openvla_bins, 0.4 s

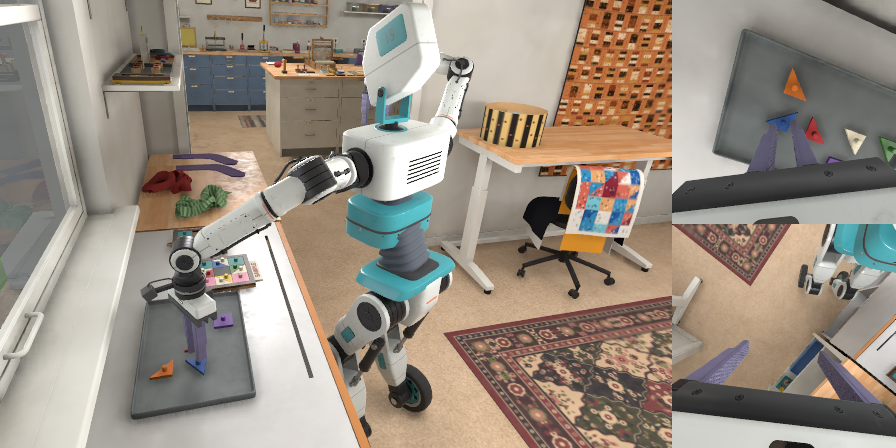R 161 -421 1805, -5 90 44, -70 28 -66, 128. L -321 294 1040, -5 90 44, -71 -34 62, 25. Base. Camera 786, 5 -90 -44

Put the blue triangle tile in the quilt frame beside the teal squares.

128 128 128 128 128 128 255 128 129 127 127 130 128 49 128 128 128
